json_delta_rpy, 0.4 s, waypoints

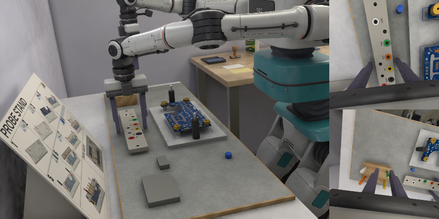R 547 -299 165, 0 0 -100, -17 99 0, 34. L 582 15 33, 0 0 -100, -99 -10 0, 76. Base. Camera 550 1031 461, -7 -93 -35, -99 11 -9

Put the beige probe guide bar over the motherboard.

{"right": {"position": {"x": 0.3, "y": -0.1, "z": 0.0}}, "left": {"position": {"x": 0.0, "y": 0.0, "z": 0.1}, "grip": 0.28}, "base": {"forward": -0.1, "left": 0.0, "turn_left": 0.0}}
